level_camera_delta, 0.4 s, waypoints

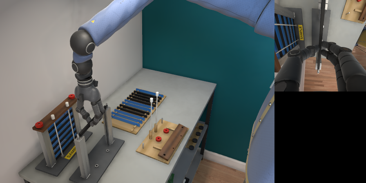R -212 643 832, 2 100 -1, 93 -2 -38, 3, tips 0 -14 176, 15 12 177, -15 11 178. Base. Camera 907, -1 52 86, 100 2 0

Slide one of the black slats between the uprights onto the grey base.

R500523499500500500497t500516493i500488495m500486494 B500500500
